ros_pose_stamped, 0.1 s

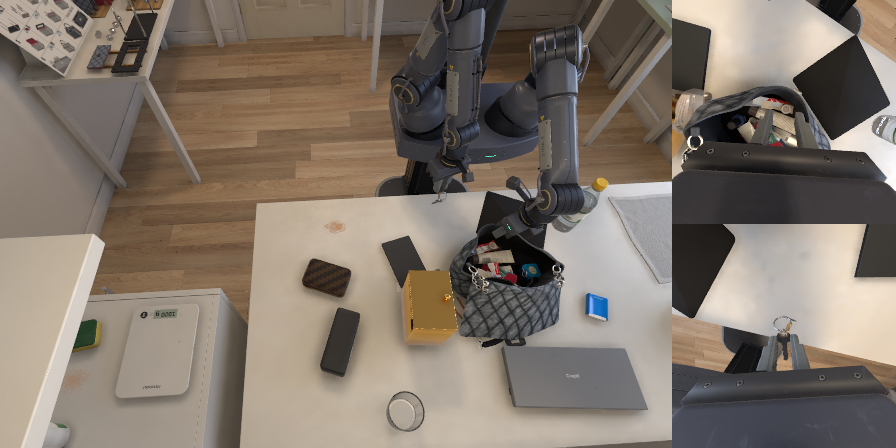R 290 -124 848, 0 0 -100, 35 -94 0, 17. L 476 2 888, -23 -11 -97, -43 90 0, 30. Base. Camera 962 -458 1746, -52 1 -85, 4 100 -1
right_pose: {position: {x: 0.2900, y: -0.1242, z: 0.8477}, orientation: {x: 0.984, y: 0.180, z: 0.000, w: 0.001}}
right_gripper: {position: 0.0174}
left_pose: {position: {x: 0.4761, y: 0.0016, z: 0.8882}, orientation: {x: 0.218, y: -0.967, z: 0.027, w: 0.127}}
left_gripper: {position: 0.0305}
base: {forward: 0.0000, left: 0.0000, turn_left: 0.000}

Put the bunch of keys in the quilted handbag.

right_pose: {position: {x: 0.2904, y: -0.1238, z: 0.8611}, orientation: {x: 0.984, y: 0.180, z: -0.001, w: 0.002}}
right_gripper: {position: 0.0151}
left_pose: {position: {x: 0.4765, y: 0.0021, z: 0.8876}, orientation: {x: 0.218, y: -0.967, z: 0.027, w: 0.128}}
base: {forward: 0.0001, left: 0.0001, turn_left: 0.000}
